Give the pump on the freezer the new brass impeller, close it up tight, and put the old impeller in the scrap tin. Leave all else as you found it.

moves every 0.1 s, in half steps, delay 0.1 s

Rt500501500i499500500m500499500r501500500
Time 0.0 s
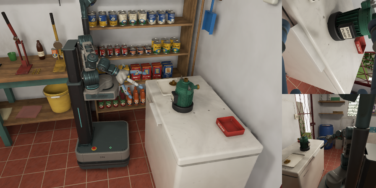C533 R494684570582557501527463411160t500407658i593500658m500593658r407500658e403627620

R511488500t500512500i488500500m500488500r512500500
R528472500
R528472500t500511499i489500499m500489499r511500499
R514486500t500511499i490500499m500490499r510500499
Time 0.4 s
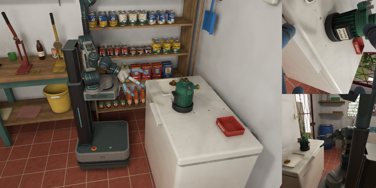C533 R498680570582557501527463411143t500419658i581500658m500581658r419500658e405627620

R503496500t500512500i489500500m500489500r511500500
Rt500512500i488500500m500488500r512500500
Rt500513500i488500500m500488500r512500500
Rt500512500i488500500m500488500r512500500
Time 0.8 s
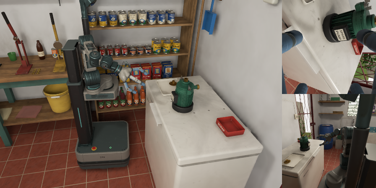C533 R499680570582557501527463411115t500434657i568500658m500568658r432500658e405627619

R500498500t500512500i488500500m500488500r512500500
R500490500t500512500i488500500m500488500r512500500e500488500
R500474500t500512500i488500500m500488500r512500500e500472500
R500458500t500512500i488500500m500488500r512500500e500460500
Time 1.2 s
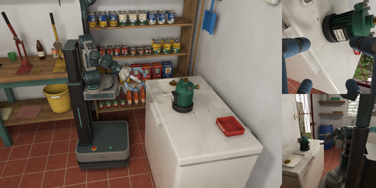C533 R499677570582557501527463411085t500450657i554500658m500554658r446500658e405625620

R500448500t500506500i488500500m500488500r512500500e499458501
R500448500t500505500i494500500m500494500r506500500e499458501
R500456500t500503500i495500500m500495500r505500500e500458500
R500460500t500505499i492500498m500492498r508500498e500458500
